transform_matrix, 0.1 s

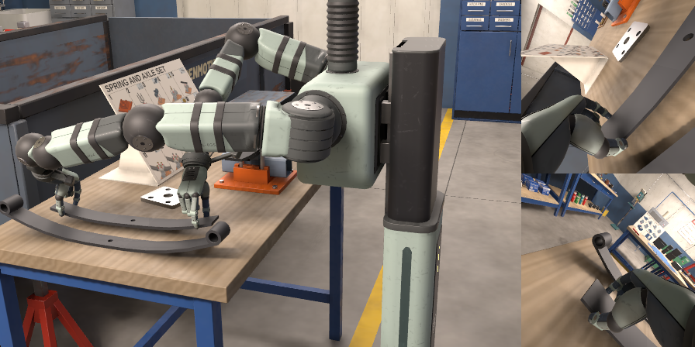R 325 167 834, -14 4 -99, -5 100 5, 24, tips 12 13 105, 11 64 105, 5 37 57, -9 34 50. L 659 187 834, 14 -3 -99, -5 100 -4, 24, tips 13 -14 105, 14 -65 105, 5 -37 55, -8 -34 50. Base. Camera -250 1291 1388, 34 -88 -34, -94 -35 -3
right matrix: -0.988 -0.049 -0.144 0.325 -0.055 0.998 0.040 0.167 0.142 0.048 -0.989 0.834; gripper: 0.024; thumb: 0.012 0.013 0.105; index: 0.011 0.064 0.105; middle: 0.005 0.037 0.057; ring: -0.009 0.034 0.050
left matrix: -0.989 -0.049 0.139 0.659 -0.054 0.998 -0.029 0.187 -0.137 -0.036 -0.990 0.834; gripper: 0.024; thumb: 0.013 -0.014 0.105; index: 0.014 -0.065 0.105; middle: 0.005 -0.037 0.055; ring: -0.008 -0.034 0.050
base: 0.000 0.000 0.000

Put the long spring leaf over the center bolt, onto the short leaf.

right matrix: -0.989 -0.046 -0.143 0.325 -0.052 0.998 0.043 0.167 0.141 0.050 -0.989 0.850; gripper: 0.010; thumb: 0.015 0.042 0.096; index: 0.016 0.036 0.096; middle: 0.005 0.037 0.054; ring: -0.009 0.034 0.049
left matrix: -0.989 -0.048 0.140 0.658 -0.052 0.998 -0.030 0.187 -0.138 -0.037 -0.990 0.850; gripper: 0.009; thumb: 0.015 -0.043 0.096; index: 0.016 -0.036 0.096; middle: 0.005 -0.037 0.054; ring: -0.008 -0.034 0.049
